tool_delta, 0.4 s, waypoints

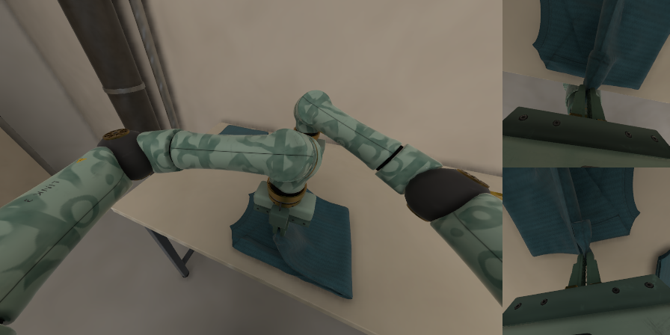R 155 365 413, 3 100 1, -92 2 39, 4. L 66 363 208, 2 100 -1, 92 -3 -39, 6. Base. Head 7 40. Camera 1340, 0 64 77, 100 0 0

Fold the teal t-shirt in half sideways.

R502529536507490500498 L500472535493500501498 B500500500 E501500
